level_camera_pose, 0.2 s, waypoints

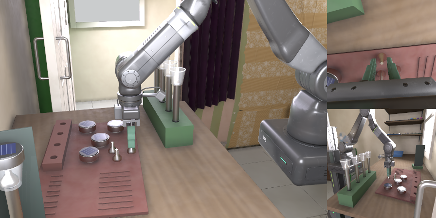R -88 480 887, 0 100 0, 13 0 -99, 24. Camera 527, 1 39 92, 100 -1 0
R478620472500600500513500401024

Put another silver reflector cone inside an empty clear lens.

R478620472500600500513500401000
